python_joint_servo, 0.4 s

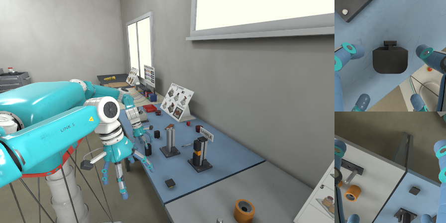R joints 75 83 -58 123 91 -88 -32, 420 -326 1088, 24 -3 -97, 0 100 -3, 126, tips 0 -73 123, 72 0 123, 0 72 123, -72 0 123. L joints 56 51 -69 117 -126 77 13, 426 178 869, 27 -9 -96, 41 -89 20, 84, tips 0 49 123, 49 0 123, 0 -49 123, -49 0 123. Torso joints 480. Base. Camera 506 -726 1450, 7 93 -37, 100 -7 0
right.servo_j([1.311, 1.451, -1.006, 2.148, 1.589, -1.538, -0.558])
right.gripper.move(0.126)
right.move_thumb(0.000, -0.073, 0.123)
right.move_index(0.072, 0.000, 0.123)
right.move_middle(0.000, 0.072, 0.123)
right.move_ring(-0.072, 0.000, 0.123)
left.servo_j([0.970, 0.891, -1.205, 2.042, -2.195, 1.340, 0.231])
left.gripper.move(0.084)
left.move_thumb(0.000, 0.049, 0.123)
left.move_index(0.049, 0.000, 0.123)
left.move_middle(0.000, -0.049, 0.123)
left.move_ring(-0.049, 0.000, 0.123)
torso.move(0.480)
base.move(0.000, 0.000, 0.000)

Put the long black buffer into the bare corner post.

right.servo_j([1.312, 1.450, -1.006, 2.148, 1.589, -1.539, -0.558])
left.servo_j([0.954, 0.882, -1.226, 2.024, -2.222, 1.315, 0.231])
left.move_thumb(0.000, 0.049, 0.124)
left.move_index(0.049, 0.000, 0.124)
left.move_middle(0.000, -0.049, 0.124)
left.move_ring(-0.049, 0.000, 0.124)
